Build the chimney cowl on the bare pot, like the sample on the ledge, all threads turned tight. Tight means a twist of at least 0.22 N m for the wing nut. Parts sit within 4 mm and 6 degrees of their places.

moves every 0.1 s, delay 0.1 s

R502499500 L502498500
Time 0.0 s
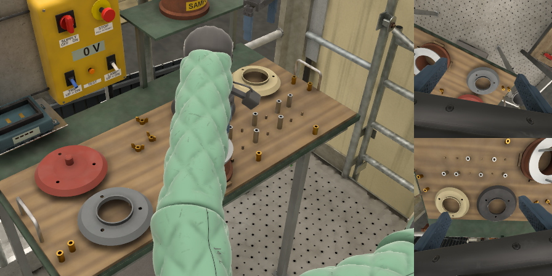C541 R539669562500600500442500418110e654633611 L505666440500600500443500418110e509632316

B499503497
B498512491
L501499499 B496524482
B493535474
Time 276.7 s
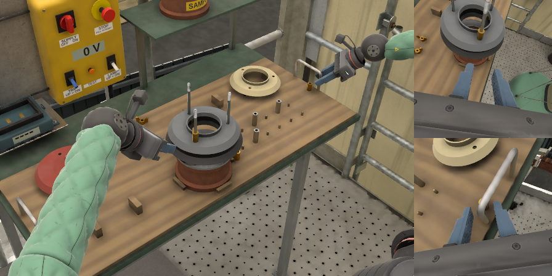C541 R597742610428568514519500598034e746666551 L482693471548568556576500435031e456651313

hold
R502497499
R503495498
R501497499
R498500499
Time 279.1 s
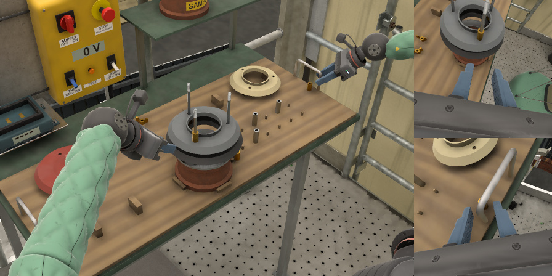C541 R597742610428568514519500598034e746666550 L482693470548568556576500435031e456651313

hold
hold
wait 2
R502497499
R503496499
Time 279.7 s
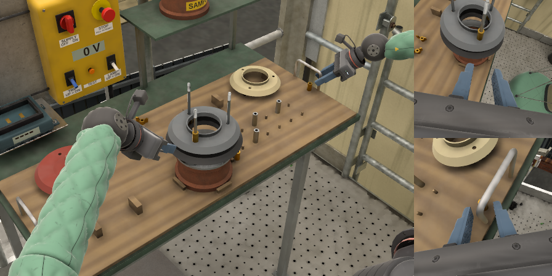C541 R597742610428568514519500598034e746666551 L482693470548568556576500435031e456651313

R501498499
R498500499
hold
R499499499
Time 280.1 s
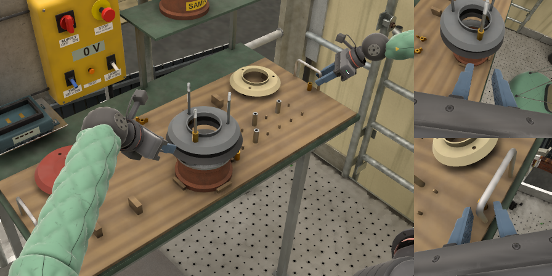C541 R597742610428568514519500598034e746666551 L482693470548568556576500435031e456651313

hold
hold
R502497498
R503496497
R501497498
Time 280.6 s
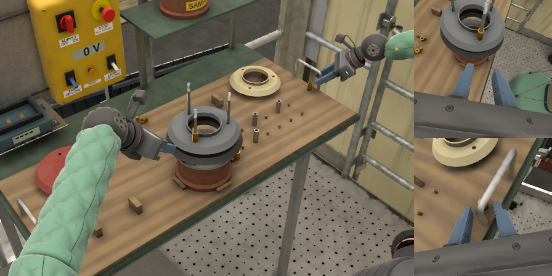C541 R597742610428568514519500598034e746666551 L482693471548568556576500435031e456651313

R498500499
hold
hold
hold
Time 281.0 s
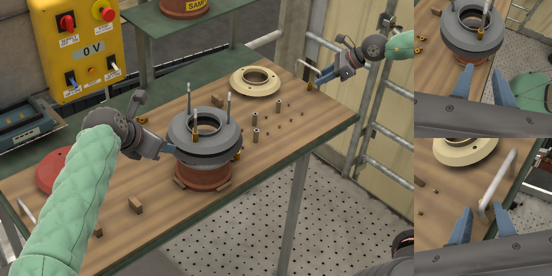C541 R597742610428568514519500598034e746666551 L482693470548568556576500435031e456651313

hold
hold
R502497499
R503496500
R501497500
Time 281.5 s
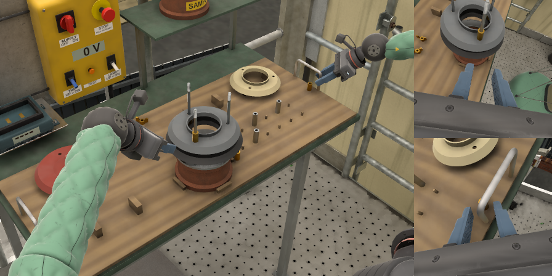C541 R597742610428568514519500598034e746666551 L482693470548568556576500435031e456651313

R498500500
hold
hold
hold
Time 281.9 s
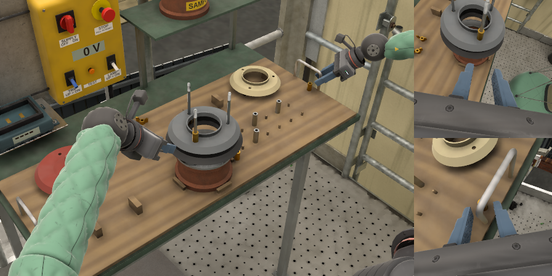C541 R597742611428568514519500598034e746666551 L482693471548568556576500435031e456651313

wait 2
R501497498
R502496497
R501497498
R499500499
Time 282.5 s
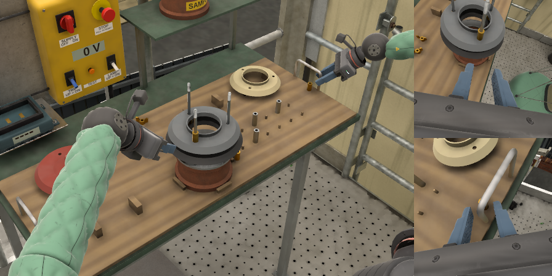C541 R597742610428568514519500598034e746666550 L482693471548568556576500435031e456651313

R498501499
hold
hold
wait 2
R502496499
